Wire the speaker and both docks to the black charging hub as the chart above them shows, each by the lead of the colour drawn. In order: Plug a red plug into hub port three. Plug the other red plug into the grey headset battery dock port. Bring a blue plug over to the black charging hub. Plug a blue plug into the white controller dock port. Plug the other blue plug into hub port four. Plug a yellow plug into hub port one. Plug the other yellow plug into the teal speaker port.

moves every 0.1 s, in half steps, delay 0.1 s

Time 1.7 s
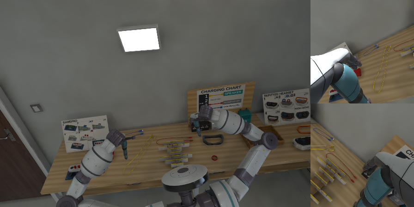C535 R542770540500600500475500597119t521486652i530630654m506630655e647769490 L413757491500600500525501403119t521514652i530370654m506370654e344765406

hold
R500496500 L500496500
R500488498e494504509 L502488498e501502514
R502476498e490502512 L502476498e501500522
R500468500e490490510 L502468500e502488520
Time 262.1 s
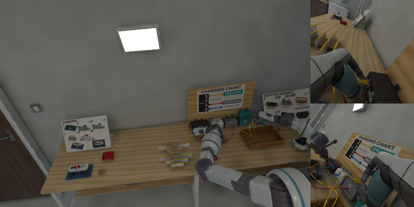C535 R670805584452576543443435551000t525545633i528568636m509556579e793785469 L551833604488561578598494520001t517456652i524426655m509444578e545791462

L502502500
L502502498498502502500
L502502498498502502500
hold
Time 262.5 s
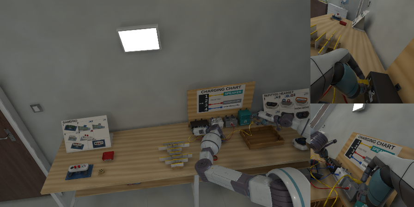C535 R670806584452576543443435551000t525545633i528568636m509556579e793785469 L551833603488561578598496519001t518456652i524426655m509444578e544791461

hold
R512500487 Lt505483494i503519493m500500501
R525500472498502502500 L502500500t504493498i502509497m500502504
R538500457497502505500 L501492496t503503500i500498499m500502511
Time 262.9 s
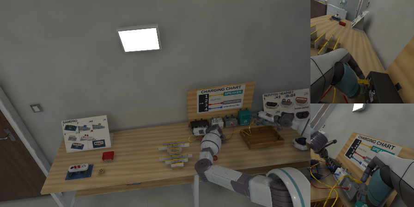C535 R671806584452576543443436551000t525545633i528568636m509556579e794785468 L551833603488561578598496518001t518457652i524426655m509444579e544791461

R548500445495502505500 L502484489t503507501i499494500m500501508
R553498440495504505500 L501468477t503507501i499493500
R551498440495504505500 L503454467i499495501m500500503e465480479
R541500451497502505500 L511444457500502498500t500502500i499498500m500500503
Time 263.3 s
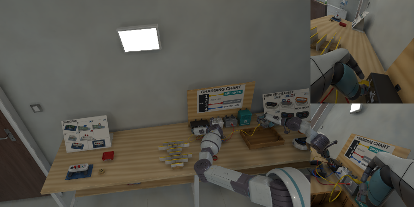C535 R681806573450576542447435555000t525545633i528568636m509556579e803787457 L551830601488561578598497518009t521463653i523421654m509446588e541790459

R502500500500500500500t499505498 L502512512500500500500
Li500501500m500500503
hold
L500494502
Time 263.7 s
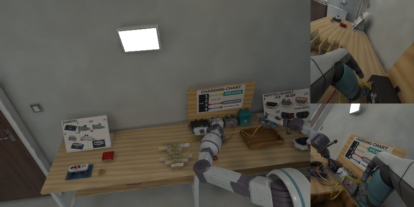C535 R681805571450576542447435555000t525545633i528568636m509556579e804787456 L552829600488562578598496518012t521464653i523419655m509446591e541790459

Li500501500m500499501
hold
hold
hold
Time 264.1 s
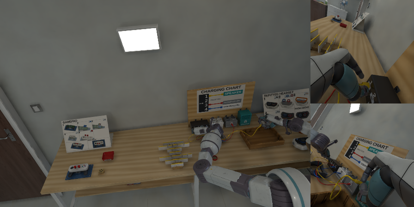C535 R681805572450576542447435554000t524545633i528568636m509556579e804787457 L551828600488561578598496518012t521464653i523420655m509446593e541790459

R485500499 L501488494t500502500i500498500
R467500497 L501472487t500503500i500497500
R443498494498500502500 L500454480
R429496494 L502444473500502498500
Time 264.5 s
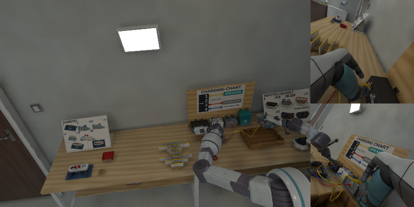C535 R676806571450576542447435555000t524545633i528568636m509556579e799792458 L552824598488561578598496518015t521466653i523418655m509445593e538789457

R421500494498502500500 L518444468499506494500e467478480
R421498494 L531454465496512489500
R423498494500502502500 L551464463494520481500
R427498493 L563474460493524475500
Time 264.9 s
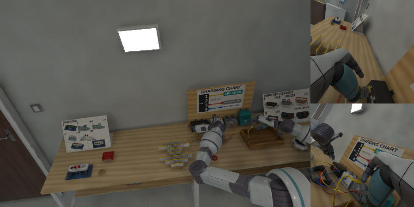C535 R661805570449576541448436556000t524545633i528568636m509556579e789800462 L555814592494562578599493514016t521467653i523417655m509445593e533786454

R440500494 L569476459493526475500e469490470
R456498497500500500500 L571478458492528473500e469488470
R477498499 L571476458492528473500e471490471
L571478458492528473500e476494472
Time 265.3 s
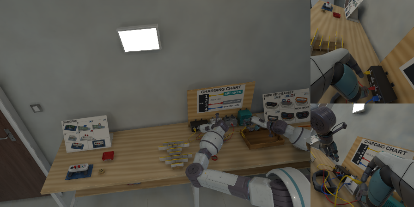C535 R648805569449576541448435556000t524545633i528568636m509556579e778808465 L571809583519565574597475497016t521467653i523417655m509445593e527784448

L571476458492528473500e479494476
L571478460492530473500e481494477
L571480460492530473500e483496479
Rt501505498 L569478461492528471500e486496483
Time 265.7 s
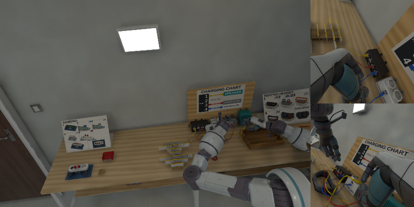C535 R647805569449576541448435556000t524545633i528568636m509556579e777808465 L587804574545562565588457480016t521467653i523417655m509445593e523783443

R500502500 L571480460492528471500e489500486
L571478460494528473500e491502488
L573480460494528473500e496504489
L572480462492528473500
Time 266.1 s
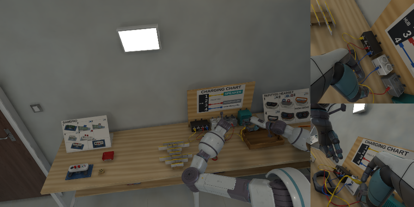C535 R647805569449576541448435556000t524545633i528568636m509556579e777808465 L603799565568553551573440466016t521467653i523417655m509445593e520783440

L572482464492528473500
L571486469493526477500
L568500484496518482500
L564512501498510490500
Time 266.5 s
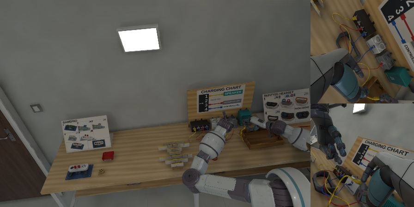C535 R647805569449576541448435556000t524545633i528568636m509556579e777808465 L620795557584542534553427457016t521467653i523417655m509445593e521785439

L562520513e533518532
L559522518500502498500e534516534
L548520514
L535516509
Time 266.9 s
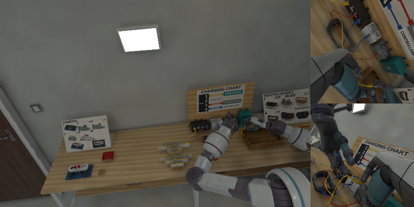C535 R647805569449576541448435556000t524545633i528568636m509556579e777808465 L633798559588538529548424455016t521467653i523417655m509445593e528789446

L517506505
hold
hold
hold
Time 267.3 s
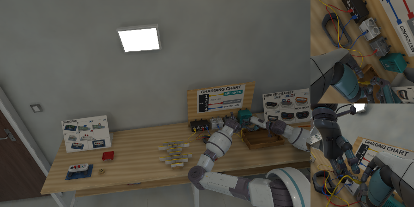C535 R647805569449576541448435556000t524545633i528568636m509556579e777808465 L637800560588538529548424456016t521467653i523417655m509445593e531791448

L505504505500498500500t500498500i500502500
L512508508498496500500t500499500i500501500
L519512510498496502500t501493499i501506499m500500498
L521510510500496502500t500499500i500502500m500501500
L516508507i500501500
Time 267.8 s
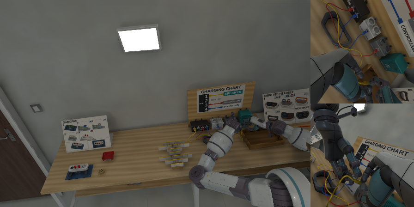C535 R647805569449576541448435556000t524545633i528568636m509556579e777808465 L640801561587539531549424457013t522465653i523419655m509445593e534792450

L509506504t500494498i501507498m500500499
Lt500501500i500501500m500499500
L502500502t499500500i500501500
Lt500495499i500504499m500500498
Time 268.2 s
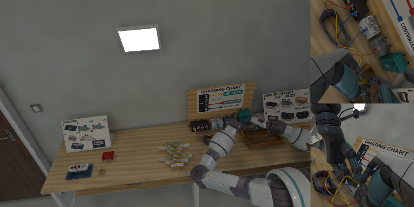C535 R647805569449576541448435556000t524545633i528568636m509556579e777808465 L642803563586539532550424457006t522461652i524425654m509446592e536794451

L502500500t501487497i502513496m500501496
Rt502505498 Lt500501501i499497501m500500501
Lt500507502i499493502
Lt500501501i500498501m500500502
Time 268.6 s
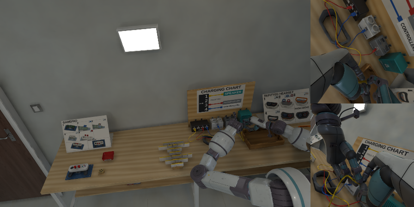C535 R647805569449576541448435556000t524545633i528568636m509556579e777808465 L642803563586539532550424457000t522457651i525429653m509446590e536794451

Lt501489497i502511497m500500497
Lt500500501i500499500m500500501
Lt499500501i499498501
Lt500499500i499500500m500500502
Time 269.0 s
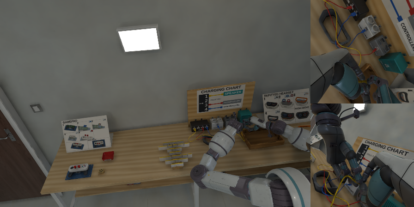C535 R647805569449576541448435556000t525545633i528568636m509556579e777808465 L642803563586539532550424457000t522457652i525429653m509445590e536794451

Lt501488497i501510497m500500496
Lt500500501i500498500m499500500
Lt499502500i499496501
Lt500495498i500503499m500500501
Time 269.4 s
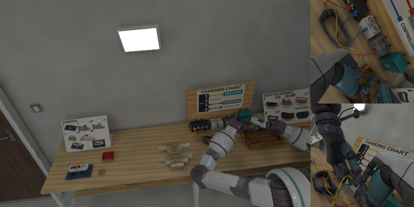C535 R647805569449576541448435556000t525545633i528568635m509556579e777808465 L642803563586539532550424457000t522456652i524428653m509445590e536794451

Lt501486495i502513496m500500496
Lt502482494i503517494
Lm500500496
Lm500500496
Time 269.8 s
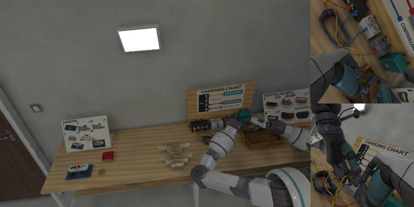C535 R647805569449576541448435556000t525545633i528568636m509556579e777808465 L642803563586539532550424457000t521454652i525429653m508445589e536794451

hold
Lm500500496
Lm500500496
hold
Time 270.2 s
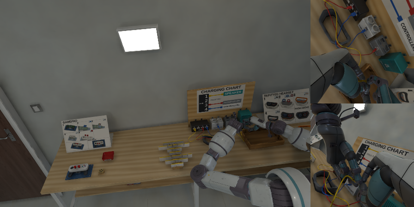C535 R647805569449576541448435556000t525545633i528568635m509556579e777808465 L642803563586539532550424457000t521454652i525429653m508445585e536794451

Li502514495m500500496
hold
hold
Rt501503499i500497499
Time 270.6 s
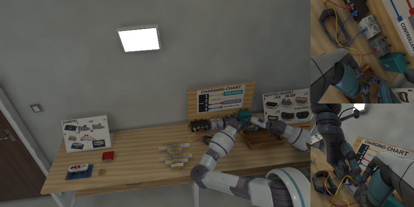C535 R647805569449576541448435556000t525545633i528568636m509556579e777808465 L642803563586539532550424458000t521454652i524429653m508445579e536794451

Rt500501500i500499500
Rt500499500i500501500
hold
Rt500498500i500501500 L500500500
Ri500502500
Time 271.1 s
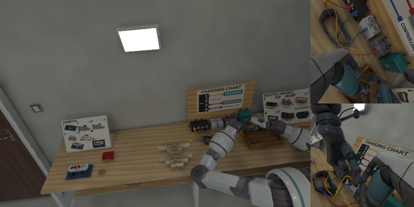C535 R647805569449576541448435556000t525544633i528569636m509556579e777808465 L642803563586539532550424458000t521453652i524429653m508445579e536794451

Rt500495500i500505500
Rt500493500i499509500m500499506
Rt499493500i498508500m500498509
Rt499497500m500499510
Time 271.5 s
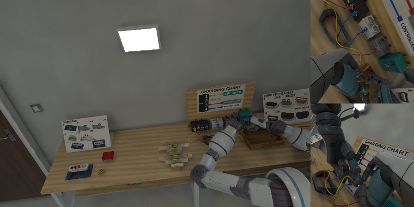C535 R647805569449576541448435556004t525540633i528574636m509555580e777808465 L642803563586539532550424457000t521453652i524429653m508445579e536794451

Rm500500507
Rm500500505
R502498502
R509496506m500500502
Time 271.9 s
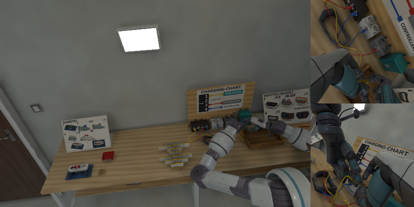C535 R647805569449576541448435556009t524537633i526579636m509554591e777808465 L642803563586539532550424457000t521453652i524429653m508445579e536794451

R519492512
R530488518
R533486520
R526488517
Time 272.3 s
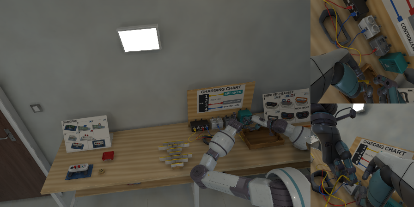C535 R651803571449576541448435556009t524537633i526579636m509554592e780805466 L642803563586539532550424457000t521453652i524429653m508445579e536794451

R519492512
hold
hold
hold
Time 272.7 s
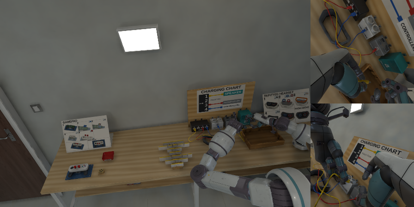C535 R655802574449576541448435556009t524537633i526579636m509554592e783801466 L642803563586539532550424457000t521453652i524429653m508445579e536794451

hold
R512486499493506497500 L507504505501494506500
R526470499489512494500 L515508511502488512500
R540450498484518491500 L526514519506482519500
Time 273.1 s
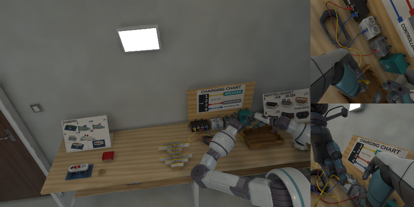C535 R657800574451578540449438559009t524537633i526579636m509554592e783801466 L643804563584541534553426459000t521453652i524429653m508445579e536794452

R553440497479524486500e514464516 L532518524507478525500
R556432496476526485500e516450525 L536520525508474527500
R556434496476526485500e512444528 L536520527508474527500e564500552
R557436498476526485500 L536522527508474527500e570498553
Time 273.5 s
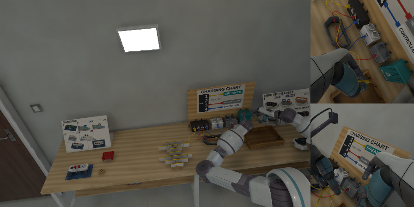C535 R669787573465587534456452576009t524537633i526579636m509554592e785795469 L649808569570552549571438465000t521453652i524429653m508445579e546795460

R555432499476524485500 L536518527510472529500e576498551
R555434499474524485500 L536522527510472529500e582502550
R557434498474526483500 L538522527510474529500e588504547
R557434498474526483500 L536522527508474527500e600520536
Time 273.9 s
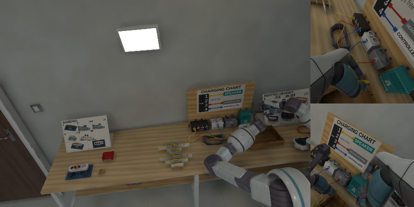C535 R683772572482596522470474592009t524537633i526579636m509554592e786779478 L656813577544561565588458479000t521453652i524429653m508445579e566795474

R555434499474526483500 L539522529510472527500e608528528
R555436501476526483500 L539524529510472529500e615532523
R553438501476524485500 L538526527510472529500e615522521
R545448501479520488500 L538526527508472527500
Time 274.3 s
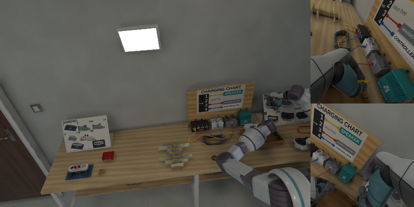C535 R694760571494599509484491598009t524537633i526579636m509554592e784768483 L662818582522563574597475493000t521453652i524429653m508445579e583799478

R533462499486514491500 L539522529510474527500
R516482499492506493500 L537524529510474529500
R504494501497502497500 L536524527510474527500e609470524
L531518522507478523500e592466519
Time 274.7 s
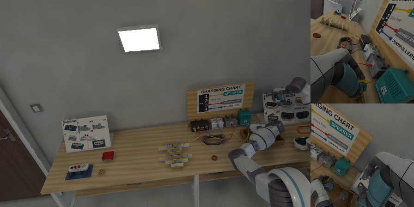C535 R700753571499600500492500600009t524537633i526579636m509554592e782759486 L668823589495560579599494511000t521453652i524429653m508445579e606798483

L520512518506484517500e568470514
L510508508e536482507
R498498498 Le511492502
hold
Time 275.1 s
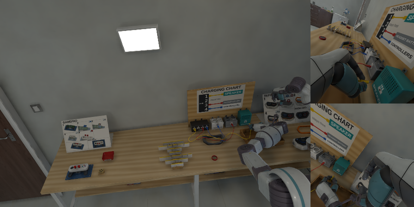C535 R701753571500600500493500600009t524537633i526579636m509554592e782759487 L672825592481556580598504520000t521453652i524429653m508445579e621792486

hold
L500500502
L501500504
L500504510500500502500
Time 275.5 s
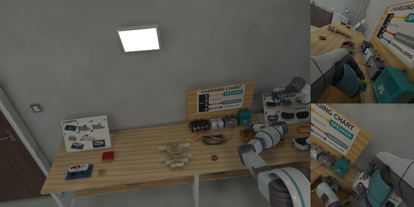C535 R700753571500600500493500600009t524537633i526579636m509554592e782759487 L671825592482557580598504520000t521453652i524429653m508445579e621792486

L500510520501500504500
L501516535502500508500
L501520543502502508500
L500520537501502506500
